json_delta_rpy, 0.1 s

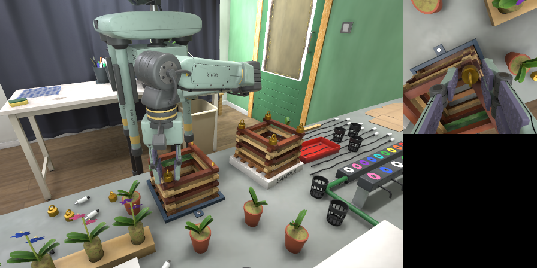R 668 -166 138, 0 0 -100, -43 -90 0, 32. Base. Camera 1097 -297 471, -79 41 -46, 47 88 -1

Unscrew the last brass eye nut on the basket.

{"arm": {"position": {"x": 1.0, "y": -0.3, "z": 0.4}, "rotation": {"roll": -0.2, "pitch": 0.0, "yaw": -12.4}}}
